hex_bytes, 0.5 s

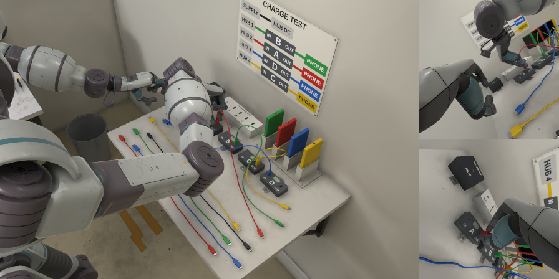R 27 1017 1071, 28 86 -42, 74 9 66, 2, tips 27 41 153, 24 71 154, 9 54 83. L -198 984 1161, 53 82 21, -76 57 -30, 13, tips 24 -35 133, 26 -82 135, 9 -54 92. Base. Camera 1882, 0 73 69, 100 0 0

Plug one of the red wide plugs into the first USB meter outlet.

8157BF8187F3814809FFF800800800800800800800800800800800800800800800E3F800800800800800800800800800800800800
